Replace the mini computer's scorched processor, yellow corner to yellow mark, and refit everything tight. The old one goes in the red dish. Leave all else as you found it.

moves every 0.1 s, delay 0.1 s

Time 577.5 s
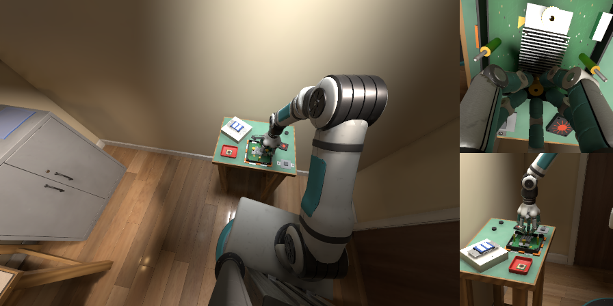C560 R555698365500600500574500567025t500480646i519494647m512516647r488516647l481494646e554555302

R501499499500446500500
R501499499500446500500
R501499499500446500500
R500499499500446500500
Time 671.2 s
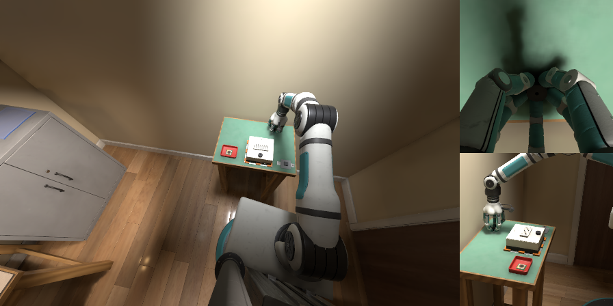C560 R575707411500600500459500591022t500482647i518494648m512516648r488516648l483494648e564592324

Rl513504492
R500495499t500508496l512504493
R500490498r507491494
R497485495500494500500
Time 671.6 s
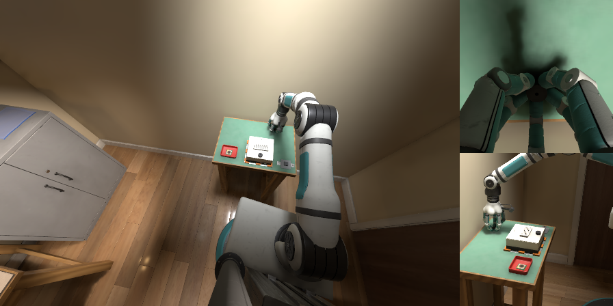C560 R575706411500600500459500591020t500483646i517494647m511514646r489515646l484494647e564591324

R492483489500485500500
R487482484500470500500
R484484481500456500500
R483486480500448500500
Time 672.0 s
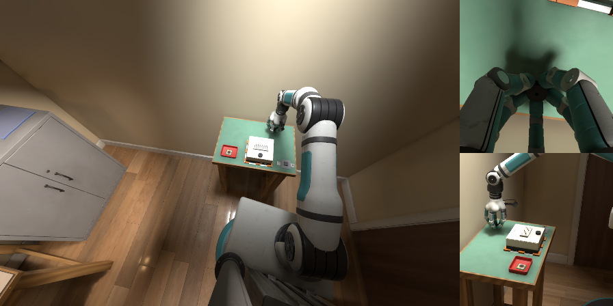C560 R571700406500600500433500574020t500483646i517494646m511514646r489515646l484494647e562583321

R482487479500445500500
R482486478500444500500
R482486478500444500500
R482487478499444500500
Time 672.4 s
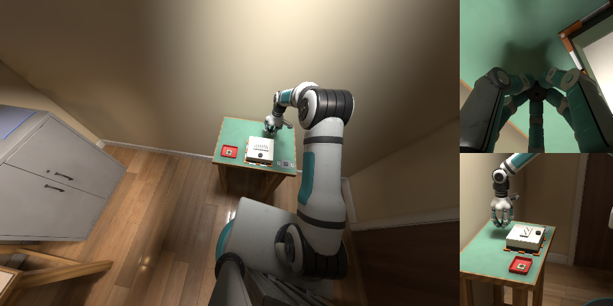C560 R563694398500600501400500502020t500483646i517494646m511514646r489515646l484494647e559572316

R482487479499445500500
R482487479500445500500
R482487478500444500500
R482488478500449500500
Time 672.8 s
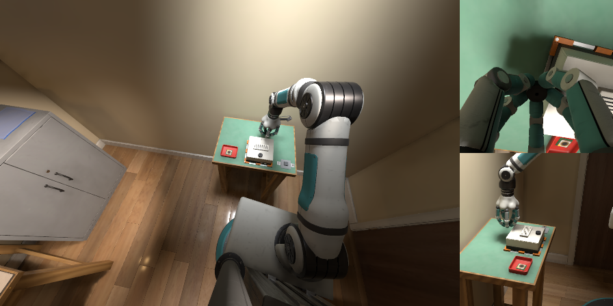C560 R556690390500600500423500436020t500483646i517494646m511514646r489515646l484494646e555564310

R483490479500456500500
R486496483500470500500
R492504489500486500500
R496506494499496500500
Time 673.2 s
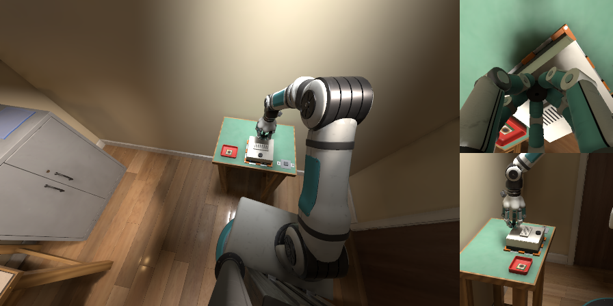C560 R549687382501600501477501403020t500483646i517494646m511514646r489515646l484494646e552557304

R499502497499499501500
hold
hold
hold
